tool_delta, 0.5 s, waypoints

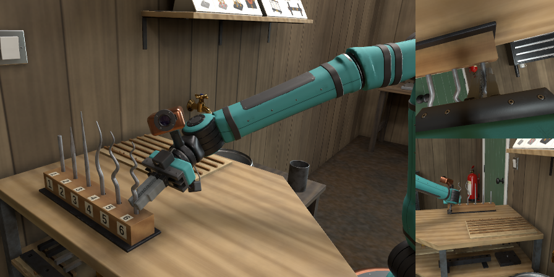R -128 356 615, -58 42 -70, 77 0 -64, 8. Base. Camera 1282, 1 33 94, 100 -4 0

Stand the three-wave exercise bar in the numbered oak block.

R500500500501500500515 B500500500
